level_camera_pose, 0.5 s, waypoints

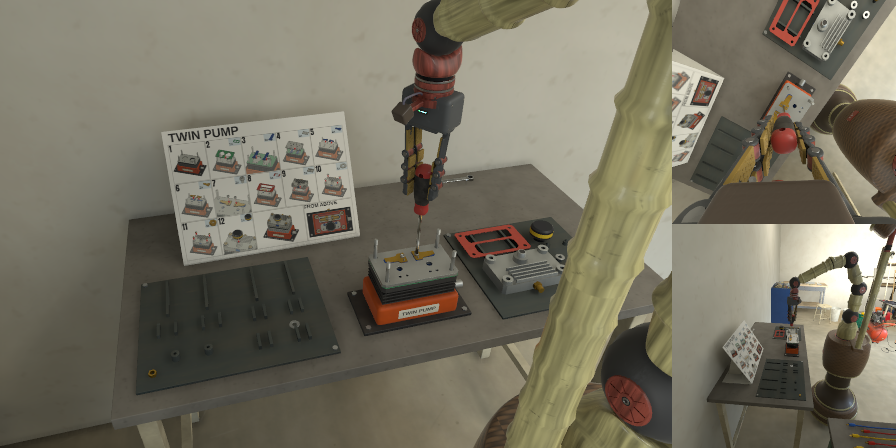R 159 499 812, 1 100 1, 75 0 -66, 31. Base. Camera 1582, 0 59 81, 100 0 0
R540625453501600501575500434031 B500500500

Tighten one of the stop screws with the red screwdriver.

R540626454500600502538502408022
